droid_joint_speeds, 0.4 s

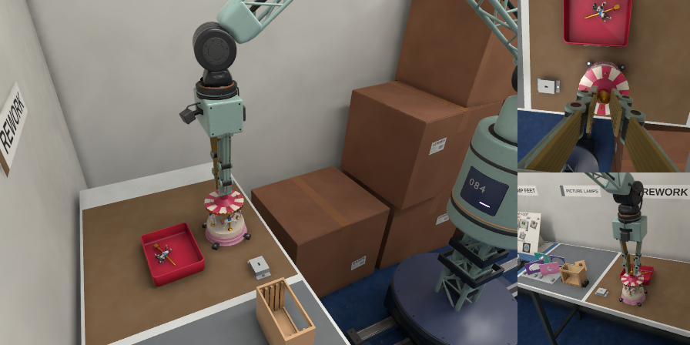R joints 13 49 81 0 49 169, 917 -197 169, 0 0 -100, -4 -100 0, 23. Torso joints 160. Camera 1135 501 668, -35 -77 -54, -91 42 0

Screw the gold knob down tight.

[0.00, 0.00, -0.01, 0.00, 0.02, -0.08, 0.82, 0.000]
